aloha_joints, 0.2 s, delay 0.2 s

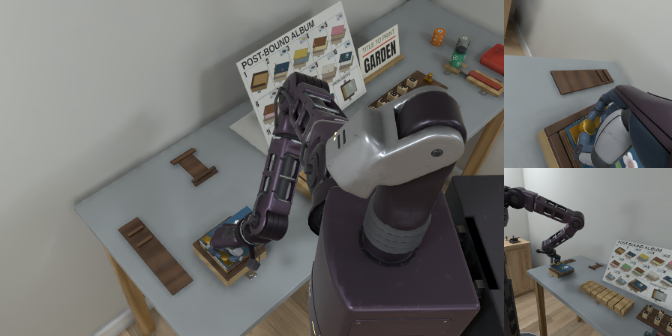R joints 12 74 -81 126 -16 -65 114, 267 -287 859, 0 0 -100, 94 -35 1, 9, tips 14 24 90, 15 53 92, 6 38 53, -8 35 47, -18 35 43. Torso joints 803. Base. Camera 214 313 1895, -1 -64 -77, -100 2 0
[0.210, 1.289, -1.410, 2.200, -0.286, -1.133, 1.988, 0.11, 0.014, 0.024, 0.090, 0.015, 0.053, 0.092, 0.006, 0.038, 0.053, -0.008, 0.035, 0.047, -0.018, 0.035, 0.043, 0.803, 0.000, 0.000, 0.000]

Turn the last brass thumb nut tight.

[0.255, 1.417, -1.439, 2.089, -0.476, -0.544, 1.696, 0.22, 0.014, 0.019, 0.091, 0.014, 0.060, 0.092, 0.006, 0.038, 0.058, -0.008, 0.034, 0.052, -0.018, 0.033, 0.047, 0.803, 0.000, 0.000, 0.000]
